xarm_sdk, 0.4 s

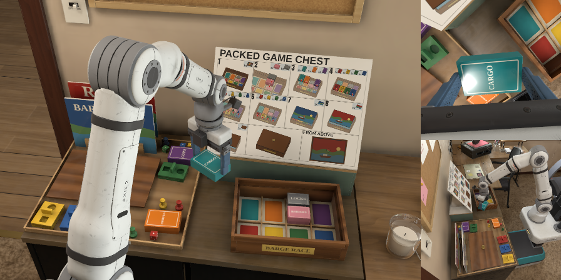R 519 -142 168, -1 -2 -100, -58 -82 2, 90. Base. Camera -395 -282 1007, 76 12 -64, 15 -99 0
arm.set_servo_cartesian([518.8, -141.8, 168.3, 178.9, 0.0, -35.4])
arm.set_gripper_position(696)
base.move(0.0, 0.0, 0.0)

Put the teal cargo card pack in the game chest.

arm.set_servo_cartesian([502.0, -211.9, 193.1, 178.1, 0.0, -52.4])
arm.set_gripper_position(624)
base.move(0.0, 0.1, 0.0)
